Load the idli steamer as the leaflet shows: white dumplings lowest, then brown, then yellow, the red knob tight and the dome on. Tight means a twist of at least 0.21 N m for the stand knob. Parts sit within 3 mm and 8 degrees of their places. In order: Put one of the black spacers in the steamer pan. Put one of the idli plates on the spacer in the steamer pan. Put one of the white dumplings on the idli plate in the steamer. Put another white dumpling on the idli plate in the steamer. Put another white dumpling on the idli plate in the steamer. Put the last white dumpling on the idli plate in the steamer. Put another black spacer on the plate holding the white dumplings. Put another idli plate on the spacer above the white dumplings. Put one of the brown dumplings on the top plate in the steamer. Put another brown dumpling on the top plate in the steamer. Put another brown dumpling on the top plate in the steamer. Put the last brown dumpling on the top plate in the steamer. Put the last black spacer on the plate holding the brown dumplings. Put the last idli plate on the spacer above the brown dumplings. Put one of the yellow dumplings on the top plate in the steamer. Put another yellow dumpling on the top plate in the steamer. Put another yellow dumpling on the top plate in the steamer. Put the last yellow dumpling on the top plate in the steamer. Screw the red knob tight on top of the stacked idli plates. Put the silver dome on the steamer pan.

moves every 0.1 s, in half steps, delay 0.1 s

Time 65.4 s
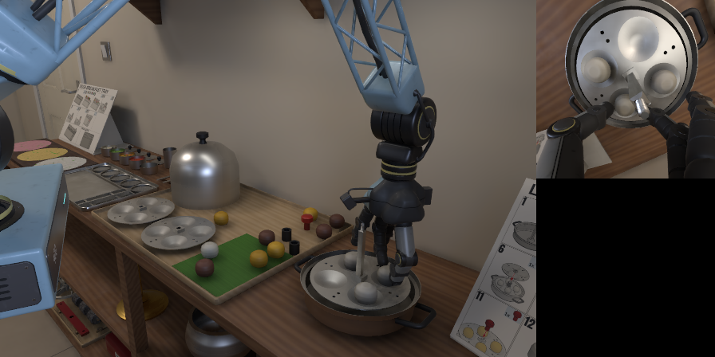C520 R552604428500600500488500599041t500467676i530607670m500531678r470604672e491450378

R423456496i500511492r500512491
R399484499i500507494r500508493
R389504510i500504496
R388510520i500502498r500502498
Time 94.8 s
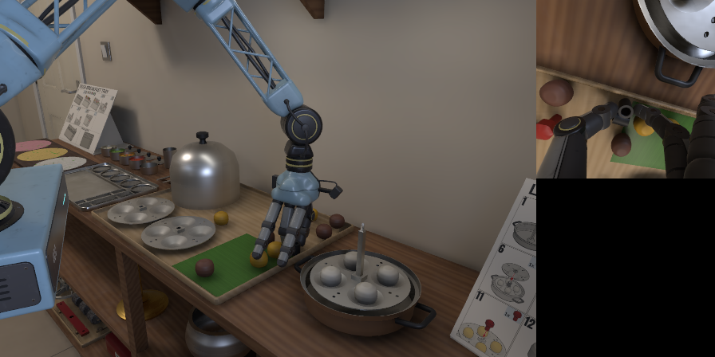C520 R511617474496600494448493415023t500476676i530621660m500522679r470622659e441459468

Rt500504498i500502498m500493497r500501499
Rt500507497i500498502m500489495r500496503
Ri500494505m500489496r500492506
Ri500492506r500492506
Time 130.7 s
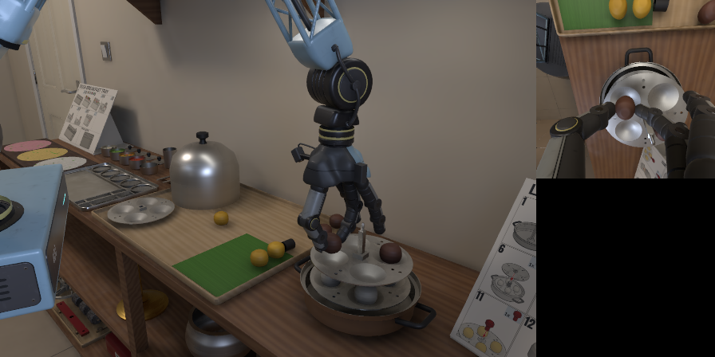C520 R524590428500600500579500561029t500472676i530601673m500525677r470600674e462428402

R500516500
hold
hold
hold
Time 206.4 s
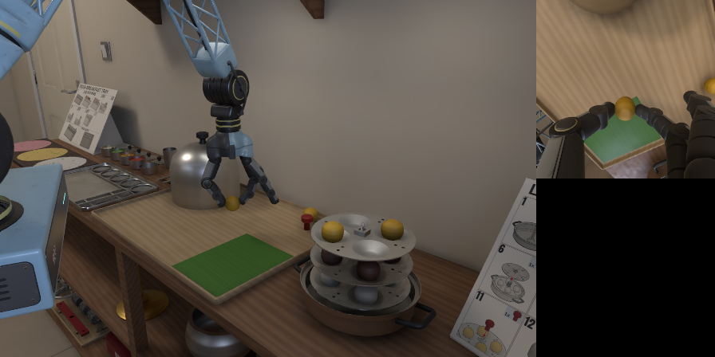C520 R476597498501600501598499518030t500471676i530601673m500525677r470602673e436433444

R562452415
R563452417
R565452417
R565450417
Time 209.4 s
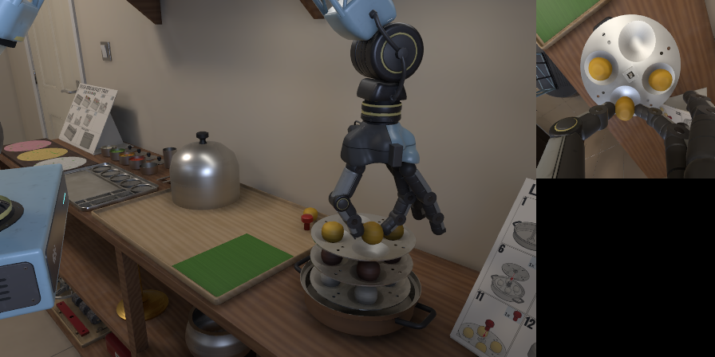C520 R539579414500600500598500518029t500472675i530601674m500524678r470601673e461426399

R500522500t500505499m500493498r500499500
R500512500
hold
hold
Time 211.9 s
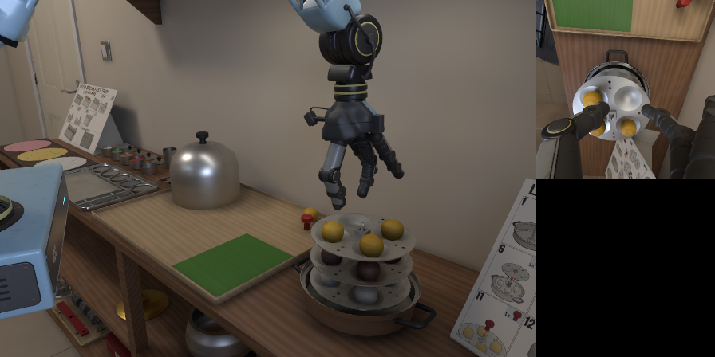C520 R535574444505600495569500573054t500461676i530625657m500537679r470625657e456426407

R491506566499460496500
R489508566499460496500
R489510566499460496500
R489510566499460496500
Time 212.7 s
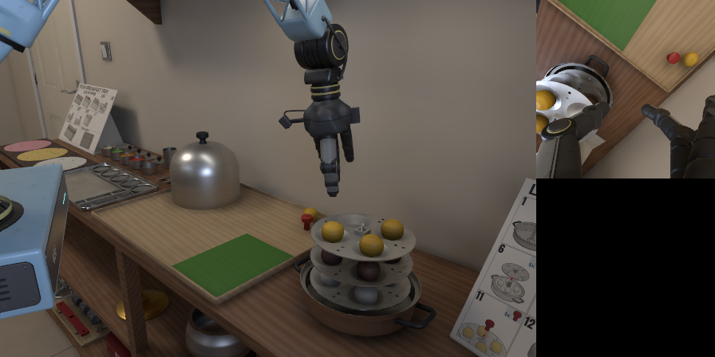C520 R531577471513599497519500598054t500461676i530625657m500538679r470625657e458430416

R491518566501460496500
R489522566501460496500
R489528566501460496500
R490532564503460495500
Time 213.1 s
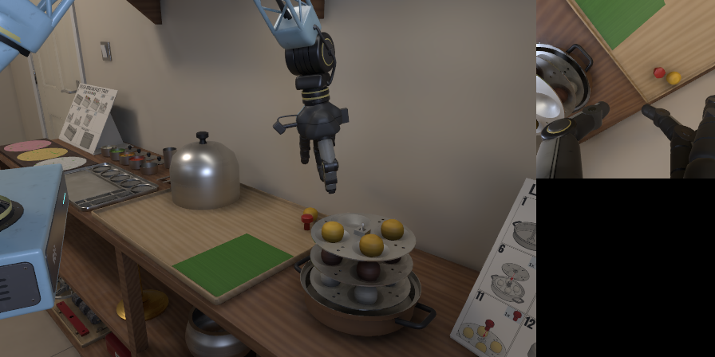C520 R528582486516599502487500599054t500461676i530625657m500538679r470625657e462435422

R489536566503458495500
R489540566503458495500
R489548566503458495500
R490554564503460495500
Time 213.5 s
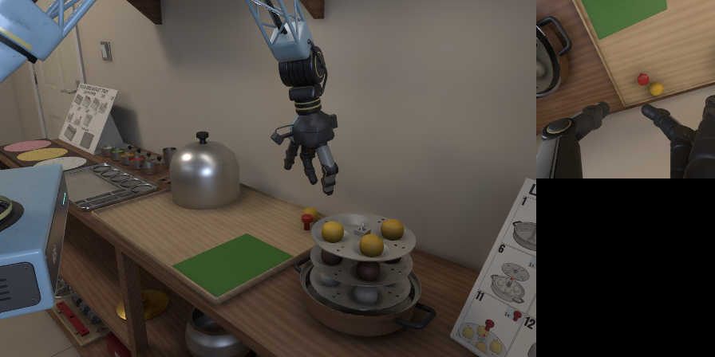C520 R526590500518598508459500591054t500461676i530625657m500538679r470624657e467442427

R490560564503460495500
R490564564503460495500
R493562557505464497500
R492554545504472499500
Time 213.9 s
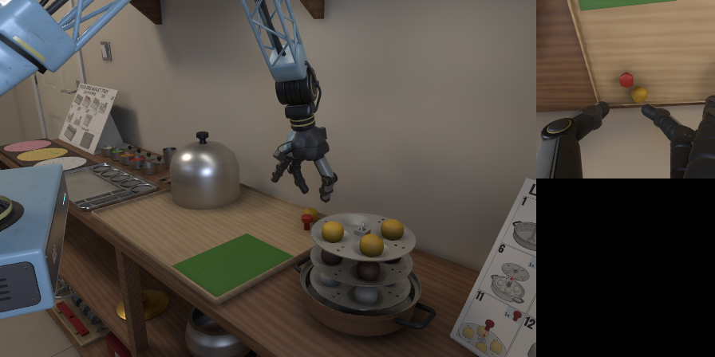C520 R524602513517598514435501576054t500461676i530625657m500538679r470624657e474452434

R497538530504480499500
R496526519503488497500
R500512508501494498500
R499504502
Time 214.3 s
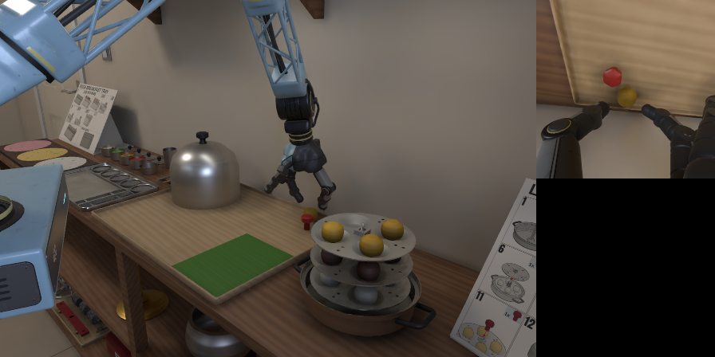C520 R524609519516597517427500568054t500461676i530625657m500538679r470624657e477457436

hold
hold
R500508500t500502500m500497499
R500520502t500505500m500494499
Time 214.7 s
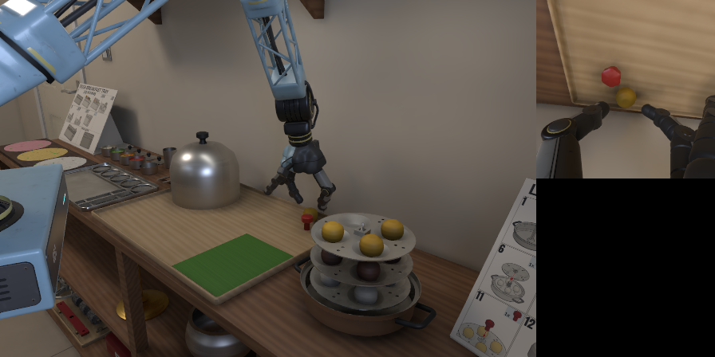C520 R523609519516597517426500567054t500461676i530625657m500538679r470624657e477457436

R500530502
R500530502502500500500t500505500m500495500
R500524500t500505500m500496500
R500516498t500505500m500496500
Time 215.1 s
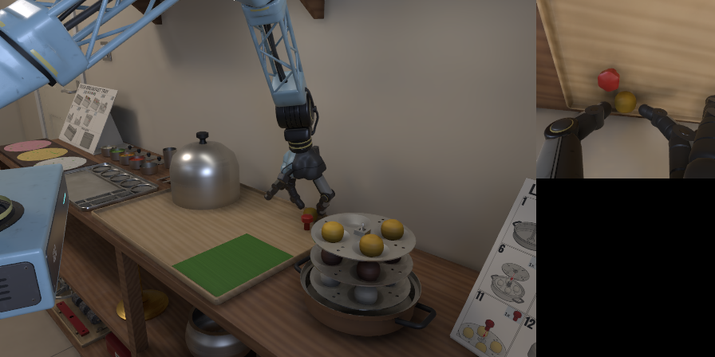C520 R524614520516597518426500567043t500465676i530625657m500532678r470624657e478460438

R500508500t500505500m500495500
Rt500505500m500496500
R500500500t500501500m500500501
Rt500503499i500498502m500496499r500499501
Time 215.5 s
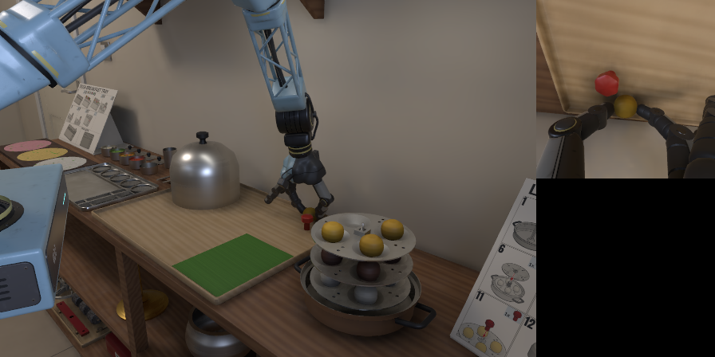C520 R524616520517597518426500567035t500470676i530625657m500528678r470624657e478462439

Rt500504498i500494505m500492497r500495504
Ri500493506r500492507
Rt500505499i500492506m500492498r500492506
R500496500i500492506r500492506
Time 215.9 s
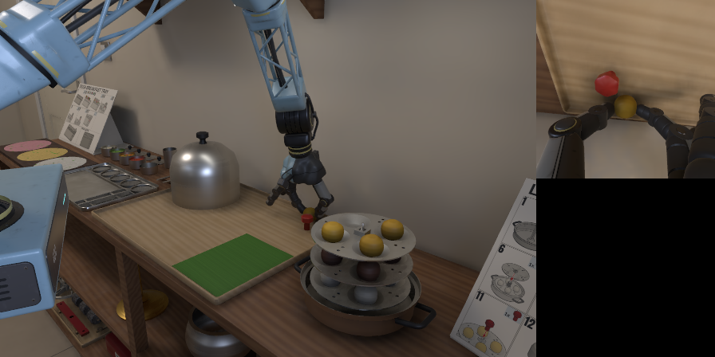C520 R524616520517597518426500567032t500471675i530619662m500526677r470619662e478462439

R500484500i500492506r500493505
R501466496i500492505r500492505
R503440479i500493504r500493504
R507420459500502502500t500505499i500495503r500494504
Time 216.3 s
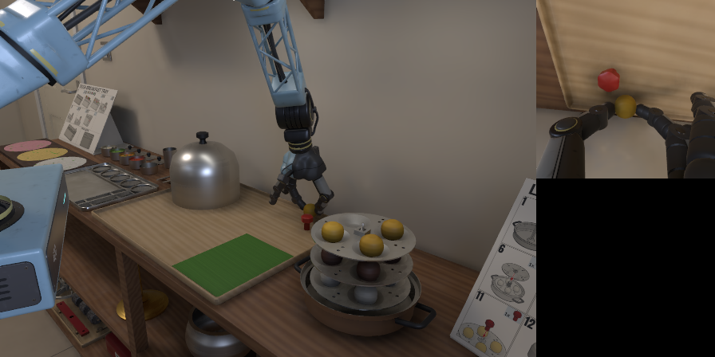C520 R524612519517597518426500567031t500471676i530608669m500526678r470609669e477460438

R514414435500504502500i500494503r500494503
R515424416
R517434406498504500500i500495502
R518438401498506500500r500498501
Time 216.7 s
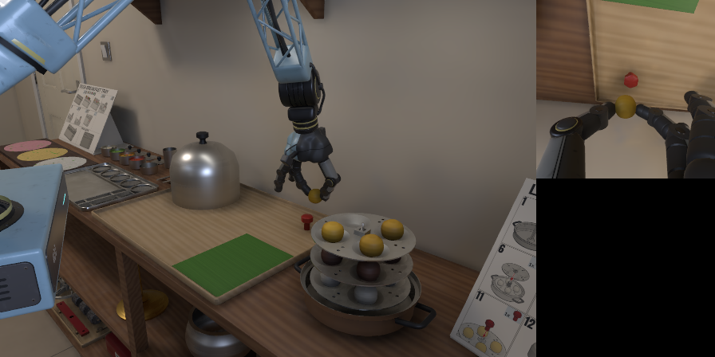C520 R527595503517597518428500569030t500472676i530601673m500526678r470601673e474445421

R517442399
R517446397500506502500
R520452393500506502500
R519456391500506502500
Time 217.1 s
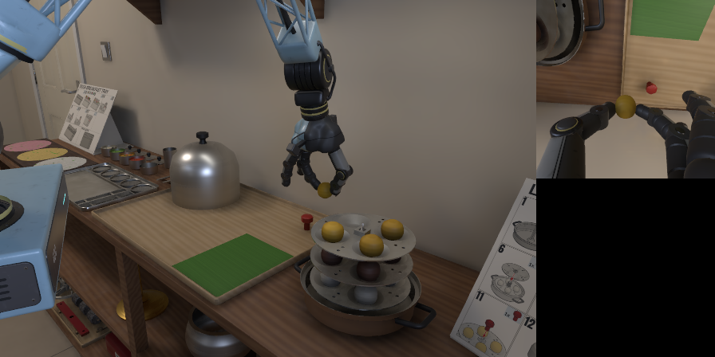C520 R530584483518597518430500572030t500472676i530600673m500525677r470600674e470434405

R519464389498506500500
R519468389498506500500
R519476389
R521480390500504502500
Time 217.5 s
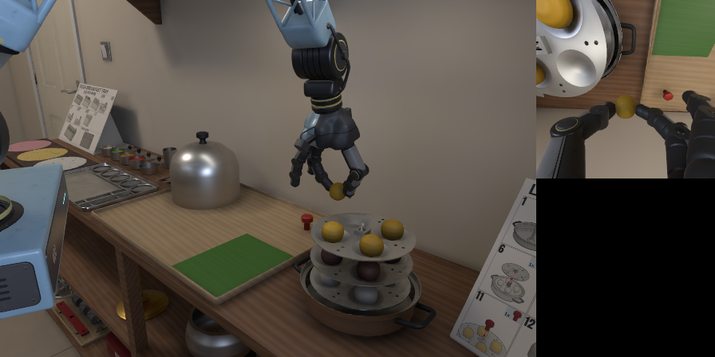C520 R533578463518597517433500574030t500472676i530600673m500525677r470600674e467429393

R519488399500506502500
R514490419
R510494444498504500500
R506496464
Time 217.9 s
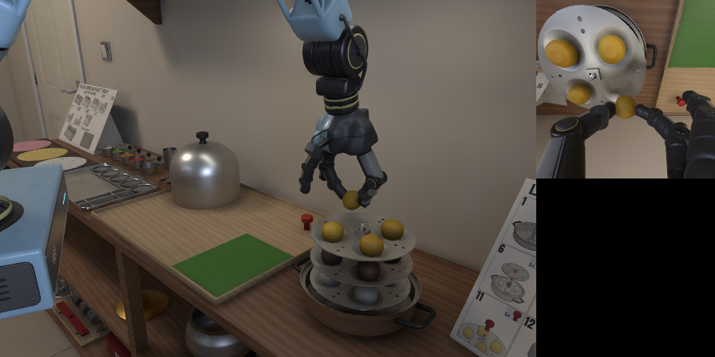C520 R537575444518597516435499576029t500472676i530600673m500525677r470600674e463426379

hold
hold
R500500500
hold
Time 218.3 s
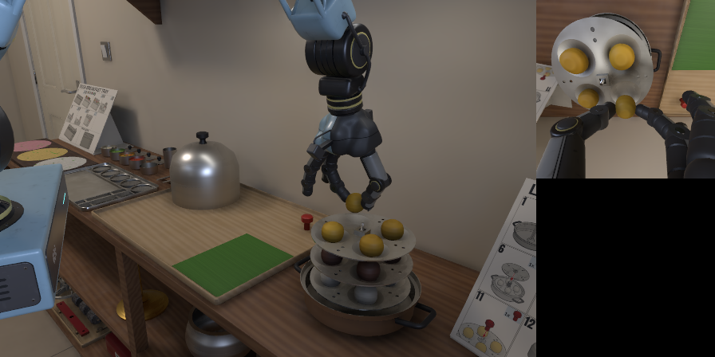C520 R537575442518597516435500576029t500473676i530600673m500525677r470600674e463425378

hold
R500510502
R500520502
R500530502
R500532500
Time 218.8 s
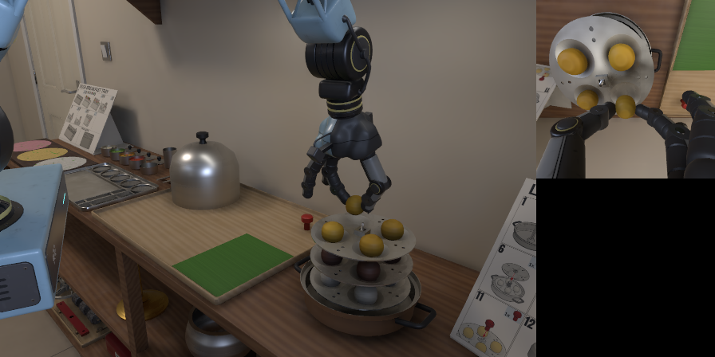C520 R537577442518597516436500576029t500473676i530600673m500525677r470600674e464426378

R500528500
R502518500
hold
hold
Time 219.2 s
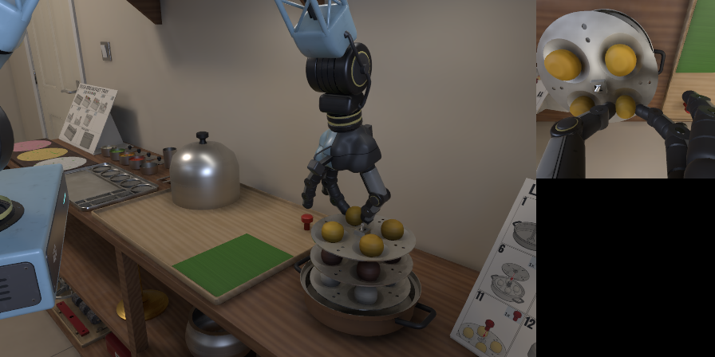C520 R537583442518597516436500576029t500473676i530600673m500525677r470600674e468428380

hold
Rt500502499m500497499
R498498500t500499500m500499500
Rm500501500
Rt500499500
Rt500499500m500501500
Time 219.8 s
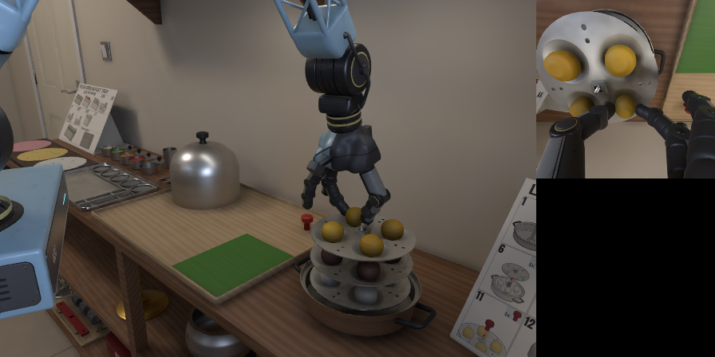C520 R537582442518597516436500576032t500471676i530600673m500526678r470600674e467428380

R502496500t500498500i500502499m500501500r500502499
R500484500t500495500i500507496m500505500r500507496
R499468504t500493500i500513492m500507500r500515491
R493454524499500502500i500514491m500506500r500518488
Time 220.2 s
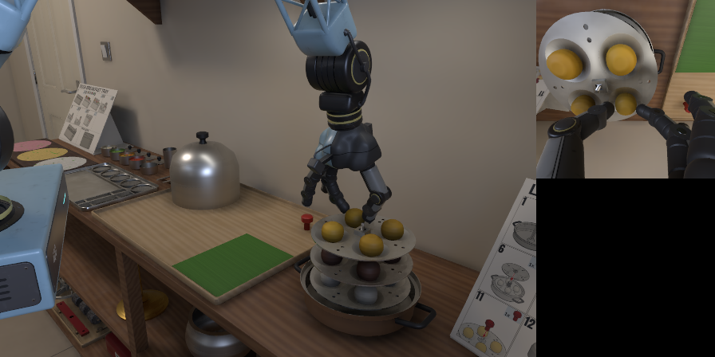C520 R537581442518597516436500576038t500468676i530604671m500529678r470604671e467428380

R488452552497498505500i500512492r500514490
R480480583494498508500i500509494m500502500r500510492
R475514602492498508500i500507495
R471536612492498508500i500506495
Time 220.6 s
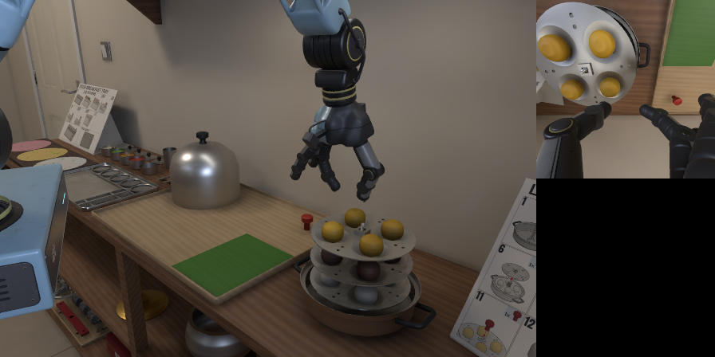C520 R534574453515598513435500576047t500464676i530619661m500534678r470622659e464426383

R473540611492498508500i500505496r500502498
R472540607492498508500
R472544607494498508500
R473552605494498508500
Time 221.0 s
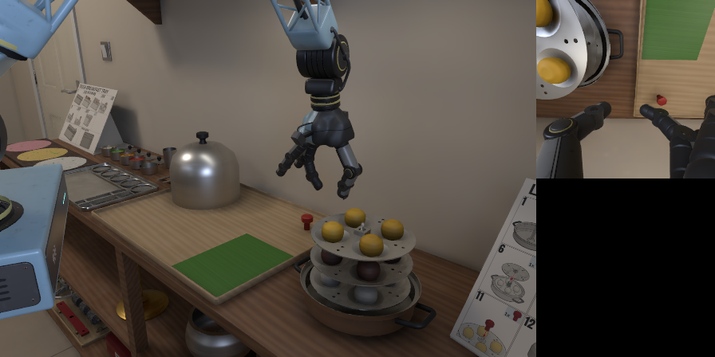C520 R528584478508599507434500575047t500464676i530625657m500534678r470624657e473436403

R474556601494496508500
R475566594494496508500
R477572586495498505500
R482570572495500505500
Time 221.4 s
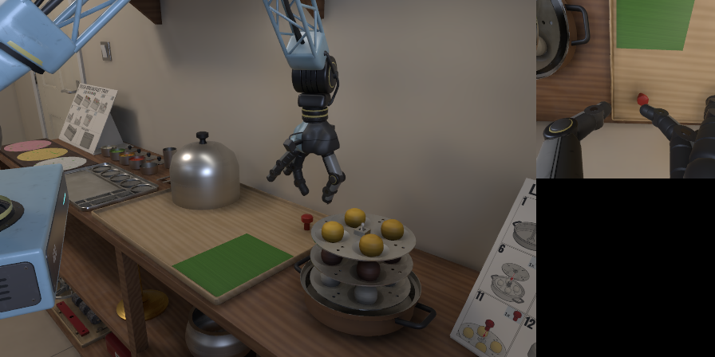C520 R523594495502600503432500574047t500464676i530625657m500534678r470625657e478446416

R487560557497498503500
R490544537
R493526522500500500500
R496512509
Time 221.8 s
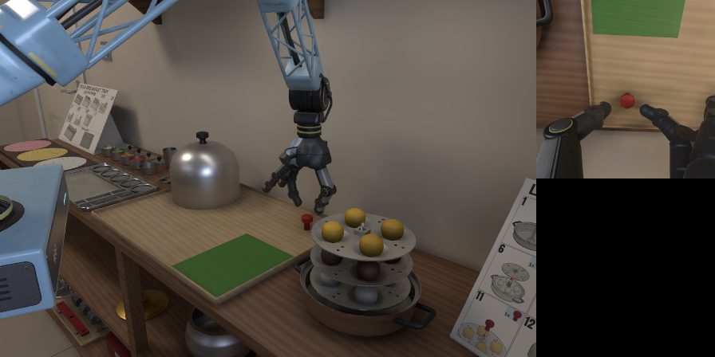C520 R521606506500600500432500573047t500464676i530625657m500534678r470625657e482458428

hold
hold
hold
hold
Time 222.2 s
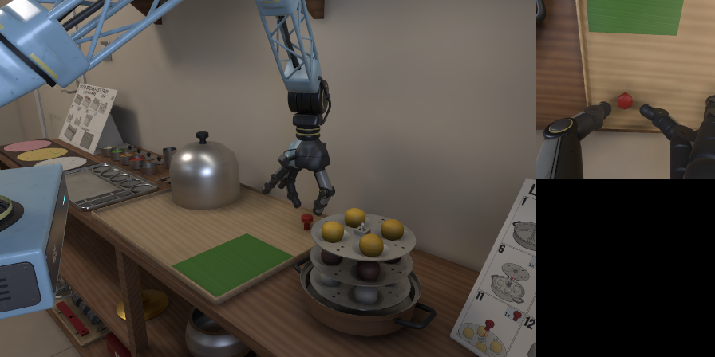C520 R520607506500600500432500573047t500464676i530625657m500534678r470625657e483459430

R500510500t500503500m500497500
R502524500t500505500m500496500
R502536500m500496500
R502538500t500505500m500496500
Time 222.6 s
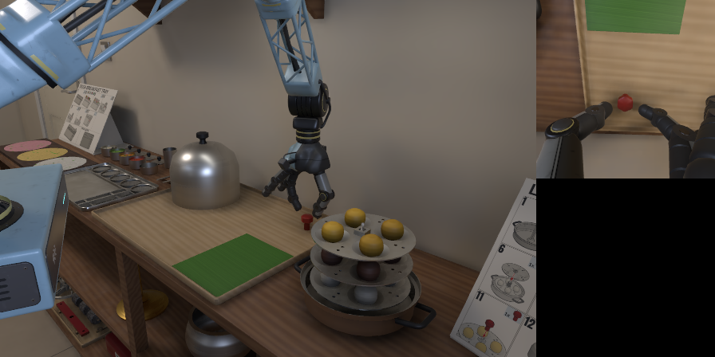C520 R520610506500600500432500574042t500467676i530625657m500532678r470625657e483460430

R500528500t500505500m500496500
R498518500t500505500m500496500
R498508500t500505500m500496500
Rt500505500m500496500
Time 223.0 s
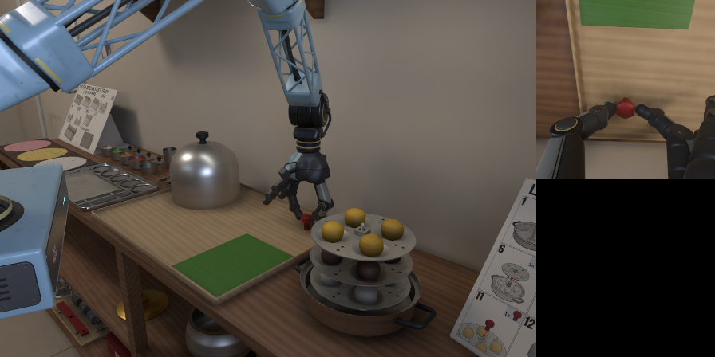C520 R521615506500600500432500574032t500472676i530625657m500527678r470625657e485464432

Rt500505500m500496500
Rt500501500m500498500
Rt500503499i500495504m500493498r500496504
Rt500504498i500493506m500491497r500493506
